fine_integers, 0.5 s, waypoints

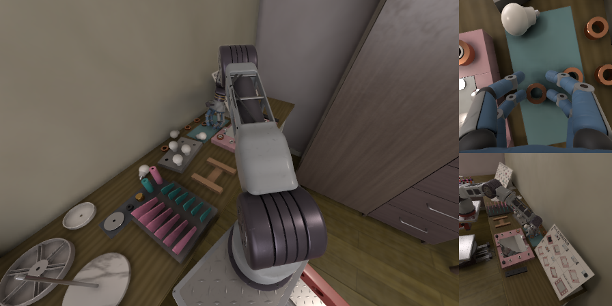R 900 -345 27, -1 39 -92, 100 3 0, 33, tips 18 -24 147, 18 24 147, -18 27 147, -18 -24 147. Base. Camera 296 132 571, 49 -50 -72, -71 -70 0
90003,-34453,2681,-19644,-20328,-3973,3282,1842,-2436,14681,1842,2446,14656,-1842,2696,14664,-1842,-2410,14678,0,0,0

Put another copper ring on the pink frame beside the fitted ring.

89632,-34289,4845,-19712,-20264,-4051,3279,1842,-2511,14685,1842,2487,14662,-1842,2197,14684,-1842,-1631,14522,-25,-3,0
